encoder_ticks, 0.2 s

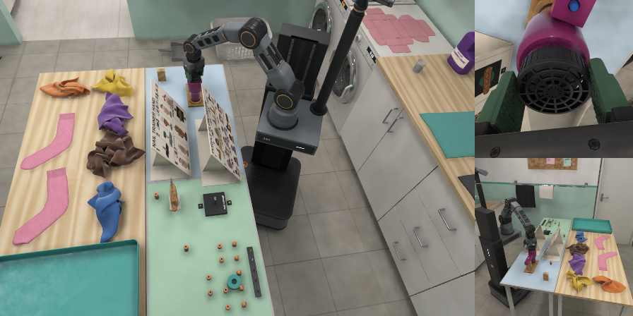R joints 102 36 90 0 53 -157, -49 -495 196, -1 -1 -100, -82 57 0, 63. Torso joints 558. Base. Camera 1164 -21 1347, -56 -9 -83, -26 96 7
3212,2458,3075,2043,2655,261,63,558,0,0,2048

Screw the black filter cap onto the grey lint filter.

3212,2465,3076,2043,2647,261,54,558,0,0,2048
